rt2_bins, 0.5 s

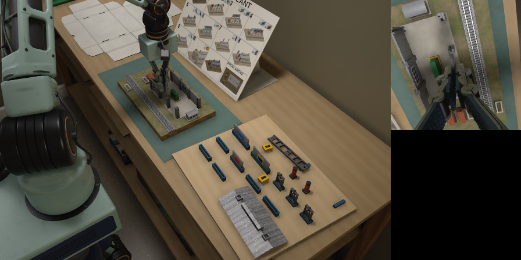R 431 305 104, -1 0 -100, -100 1 1, 2. Base. Camera 22 -524 871, 37 58 -73, 83 -55 -2

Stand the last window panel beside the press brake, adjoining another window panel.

0 128 128 118 128 128 128 255 128 128 128
